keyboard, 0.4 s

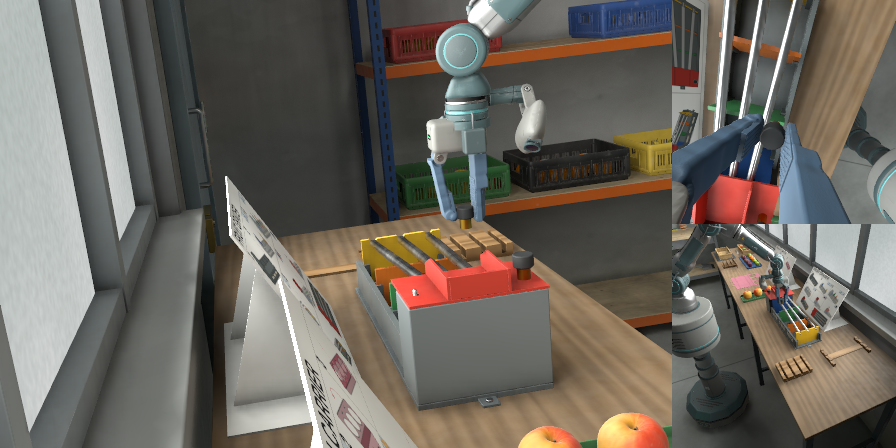R 179 313 1227, -1 100 1, 100 1 8, 26. Base. Camera 1343, -3 24 97, 99 11 0

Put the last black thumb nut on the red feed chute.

> a37 r26 s77 q30 x26
